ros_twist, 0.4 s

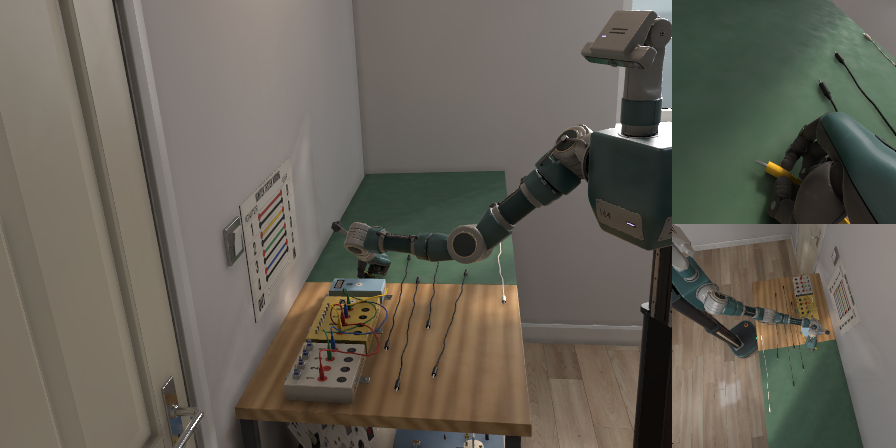R 423 -666 -1, 15 -31 -94, -90 -44 0, 0, tips 17 35 106, 19 56 108, 7 44 66, -10 42 59, -21 41 53. Base. Camera 1047 1065 851, -28 -90 -34, -94 32 -8

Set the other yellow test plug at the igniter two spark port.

twist: {linear: {x: 0.014, y: 0.022, z: 0.094}, angular: {x: 0.08, y: 0.06, z: 0.16}}
gripper: {position: 0.000}
thumb: {thumb_x: 0.002, thumb_y: 0.002, thumb_z: 0.000}
index: {index_x: 0.000, index_y: 0.000, index_z: 0.000}
middle: {middle_x: 0.000, middle_y: 0.000, middle_z: 0.000}
ring: {ring_x: 0.000, ring_y: 0.000, ring_z: 0.000}
little: {little_x: 0.000, little_y: 0.000, little_z: 0.000}
cmd_vel: {linear: {x: 0.000, y: 0.000}, angular: {z: 0.000}}
